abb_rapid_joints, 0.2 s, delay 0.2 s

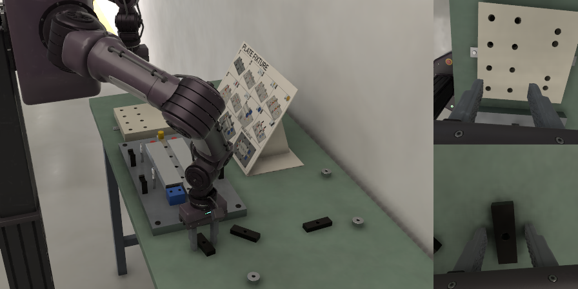R joints 74 57 -127 107 -43 -22 -146, 321 -270 15, 0 0 -100, -99 -17 0, 46. L joints 95 97 -117 121 -71 -12 22, 300 411 167, 0 0 -100, 100 0 0, 53. Torso joints 916. Base. Camera -27 -1352 963, 29 81 -50, 94 -33 0
T_ROB_R: MoveAbsJ [74.4,56.5,-127.2,107.1,-42.7,-21.6,-145.6], vmax, fine, tool0;
T_ROB_R: g_MoveTo 45.7;
T_ROB_L: MoveAbsJ [95.3,97.0,-117.5,121.0,-70.8,-12.0,22.0], vmax, fine, tool0;
T_ROB_L: g_MoveTo 53.4;
Set_torso [915.5];
Set_base [0.0,0.0,0.0];

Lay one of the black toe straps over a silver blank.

T_ROB_R: MoveAbsJ [74.4,56.4,-127.1,107.0,-43.0,-21.6,-145.5], vmax, fine, tool0;
T_ROB_R: g_MoveTo 0.0;
Set_base [0.1,0.0,0.0];
